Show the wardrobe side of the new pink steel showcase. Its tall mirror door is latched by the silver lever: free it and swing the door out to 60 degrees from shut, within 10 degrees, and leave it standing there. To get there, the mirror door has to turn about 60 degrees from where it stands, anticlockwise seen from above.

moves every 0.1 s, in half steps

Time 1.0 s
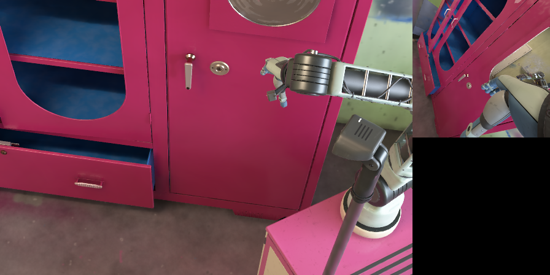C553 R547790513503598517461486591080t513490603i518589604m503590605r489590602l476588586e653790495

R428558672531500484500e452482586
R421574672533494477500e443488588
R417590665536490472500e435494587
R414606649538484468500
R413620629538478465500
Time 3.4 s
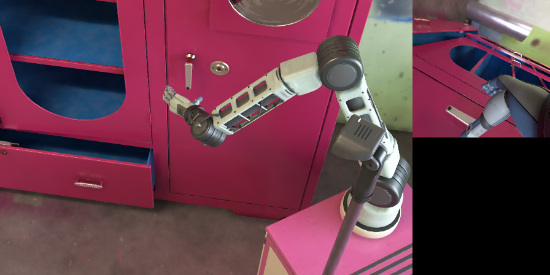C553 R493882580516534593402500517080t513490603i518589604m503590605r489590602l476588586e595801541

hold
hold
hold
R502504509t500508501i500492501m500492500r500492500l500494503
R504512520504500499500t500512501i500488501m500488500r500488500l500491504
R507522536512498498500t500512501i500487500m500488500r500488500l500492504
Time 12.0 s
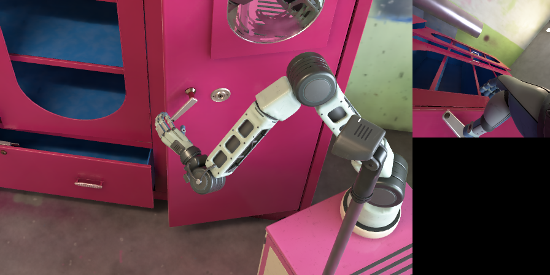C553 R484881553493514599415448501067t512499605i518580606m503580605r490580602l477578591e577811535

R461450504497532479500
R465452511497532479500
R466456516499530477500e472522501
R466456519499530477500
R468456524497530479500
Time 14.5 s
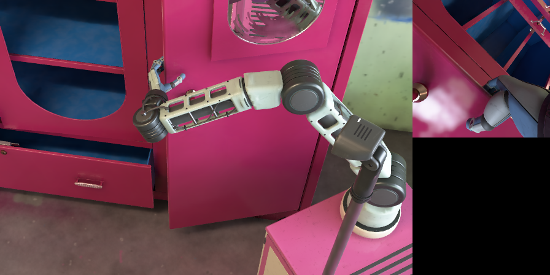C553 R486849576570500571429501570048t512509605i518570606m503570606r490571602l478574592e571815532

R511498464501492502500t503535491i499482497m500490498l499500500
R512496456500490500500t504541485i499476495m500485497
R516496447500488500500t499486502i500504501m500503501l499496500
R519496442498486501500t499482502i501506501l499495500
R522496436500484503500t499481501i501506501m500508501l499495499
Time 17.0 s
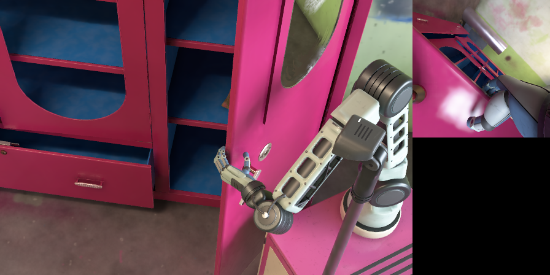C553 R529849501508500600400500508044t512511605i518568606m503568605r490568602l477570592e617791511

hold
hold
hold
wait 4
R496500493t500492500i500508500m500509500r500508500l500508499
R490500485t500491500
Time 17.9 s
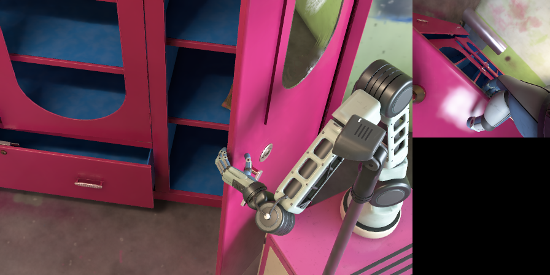C553 R529849500508500600400500508048t512509605i518570606m503570605r490570602l477572592e616791511

R482498476r500507500
R475498471
R469498466
R462496464
R454494468
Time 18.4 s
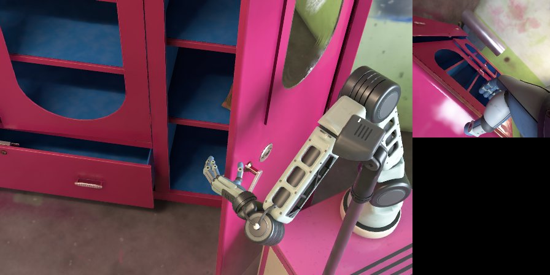C553 R521848492508500600400500508061t512502605i518576606m503576605r490577602l477578591e607794508

R452492478
R455492491
R462492501
R471492506e480508507
R481492506
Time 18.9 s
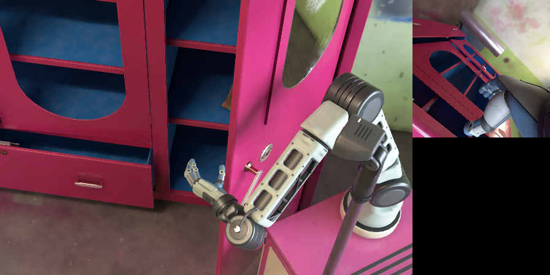C553 R509847490508500600400500508061t512502605i518576606m503576605r490577602l477578591e598798507

R491496505
hold
R502498499
hold
hold
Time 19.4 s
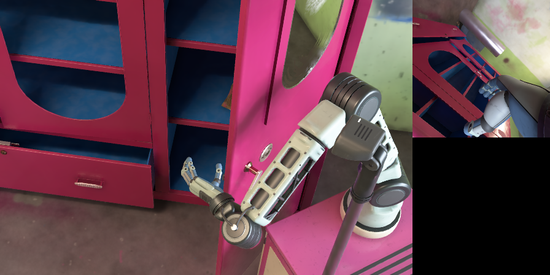C553 R508846490508500600400500508061t512502605i518576606m503576605r490577602l477578591e597798508

hold
hold
hold
hold
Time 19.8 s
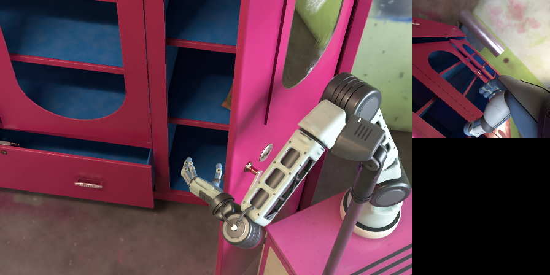C553 R508846490508500600400500508061t512502605i518576606m503576605r490577602l477578591e597798508

hold
hold
hold
hold
hold
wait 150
done
